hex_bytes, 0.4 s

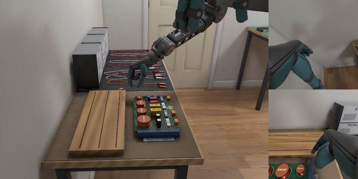R -1 428 888, -17 83 -53, -96 -2 27, 8, tips 15 30 124, 15 63 125, 6 43 74, -10 40 66. L 118 55 339, 0 100 0, 90 0 43, 96, tips 15 12 123, 21 -106 124, 4 -106 125, -13 -107 122. Base. Camera 514, 0 45 89, 100 1 0

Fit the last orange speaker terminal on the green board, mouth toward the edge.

6E59A875560488AAEEEB7800800800800800800800800800800800800800800800800800800000800800800800800800800800800800800800800800800
